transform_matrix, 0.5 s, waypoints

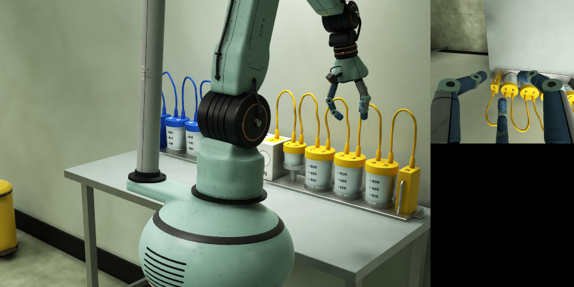R 425 -50 331, 14 -16 -98, 47 88 -8, 62, tips 0 -39 147, 34 19 147, -34 20 146. Base. Camera -970 -802 676, 72 64 -27, 67 -75 0
matrix: -0.870 0.474 0.137 0.425 0.453 0.878 -0.158 -0.050 -0.195 -0.075 -0.978 0.331; gripper: 0.062; thumb: 0.000 -0.039 0.147; index: 0.034 0.019 0.147; middle: -0.034 0.020 0.146
base: 0.000 0.000 0.000

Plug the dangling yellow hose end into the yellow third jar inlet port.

done
